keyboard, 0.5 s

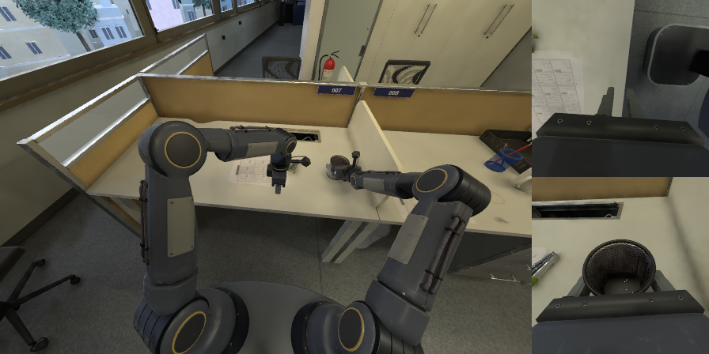R 360 632 642, -6 50 86, 100 1 7, 85. L 49 553 436, 0 100 -1, -12 -1 -99, 21. Camera 1436, 0 74 67, 100 0 0

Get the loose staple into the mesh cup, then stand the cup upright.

R> r1 z25
